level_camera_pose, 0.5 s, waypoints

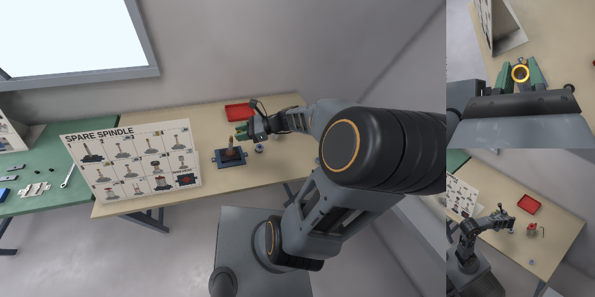R 64 442 392, -86 50 9, 10 0 99, 29. Base. Head 5 54. Camera 633, 0 81 59, 100 0 0
R516610348414550509510500599029 B500500500 E500500

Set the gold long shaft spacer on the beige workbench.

R545637338416550518522500598020
